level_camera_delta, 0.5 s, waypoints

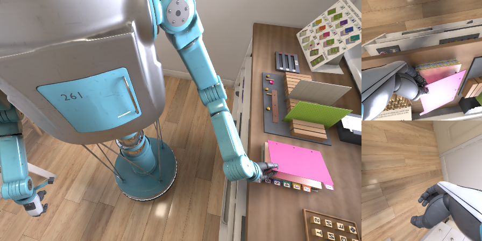R -632 845 116, -37 84 41, 7 46 -88, 40, tips 15 19 125, 21 74 125, 4 75 126. L 356 629 200, 96 8 28, 0 -97 25, 0, tips 16 -41 124, 22 -51 125, 5 -52 125. Base. Camera 1464, 0 84 55, 100 0 0

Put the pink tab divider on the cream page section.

R500499500500500500501t500499500i500500501m500499500 L498508500497500502501t504476489i497516492m500508495 B499500500
